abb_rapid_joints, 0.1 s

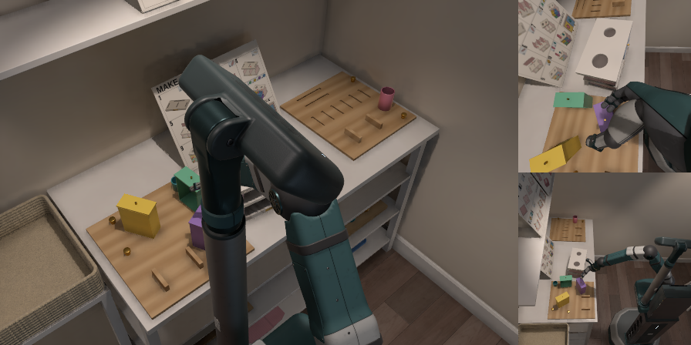R joints -76 33 99 21 108, 187 619 991, -42 66 -62, 75 -14 -65, 61, tips 15 9 125, 21 84 126, 4 86 125. Torso joints 653. Base. Camera -266 -137 1980, 44 53 -73, 77 -64 0
MoveAbsJ [-75.9,33.0,99.4,20.6,108.5], vmax, fine, tool0;
g_MoveTo 60.9;
Set_thumb [15.1,9.0,124.7];
Set_index [21.3,83.8,125.6];
Set_middle [4.0,85.9,125.4];
Set_torso [653.1];
Set_base [0.0,0.0,0.0];

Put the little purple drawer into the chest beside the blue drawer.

MoveAbsJ [-76.0,36.8,89.4,38.8,116.3], vmax, fine, tool0;
g_MoveTo 66.6;
Set_thumb [15.1,6.0,124.7];
Set_index [21.3,87.7,125.6];
Set_middle [4.0,87.2,125.4];
Set_base [-0.1,0.0,0.0];
